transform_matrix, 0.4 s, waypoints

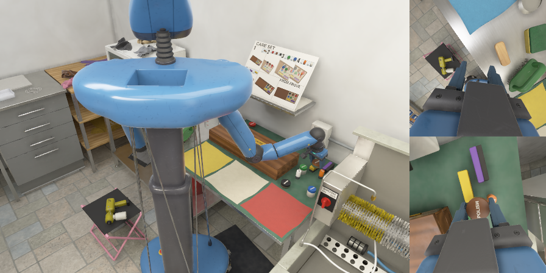R 198 -730 946, 21 -25 -94, -77 -64 0, 49. L 545 220 1007, 35 0 -94, -1 -100 0, 50. Base. Camera -1072 -182 1949, 83 4 -56, 5 -100 0
right matrix: 0.600 -0.771 0.214 0.198 -0.728 -0.637 -0.254 -0.730 0.332 -0.004 -0.943 0.946; gripper: 0.049
left matrix: 0.938 -0.005 0.346 0.545 -0.004 -1.000 -0.004 0.220 0.346 0.002 -0.938 1.007; gripper: 0.050
base: 0.000 0.000 0.000

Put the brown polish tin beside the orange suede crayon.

right matrix: 0.605 -0.768 0.212 0.140 -0.725 -0.641 -0.253 -0.723 0.330 -0.001 -0.944 0.913; gripper: 0.044
left matrix: 0.940 -0.006 0.341 0.545 -0.005 -1.000 -0.003 0.221 0.341 0.001 -0.940 1.007
base: 0.000 0.000 0.001
